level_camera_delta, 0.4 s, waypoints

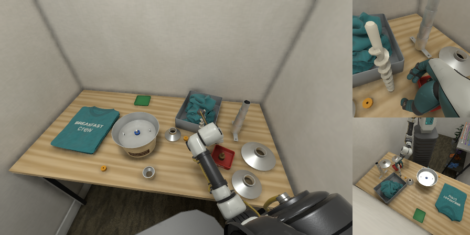R 155 635 475, -31 89 33, 88 14 45, 43, tips 15 18 124, 24 76 125, 6 76 125, -10 40 66, -21 39 60. Base. Head -23 46. Camera 751, 0 72 70, 100 0 0

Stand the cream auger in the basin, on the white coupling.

R488565542509499486500t500500500i500500500r500500500l500500500 B500500500 E500500
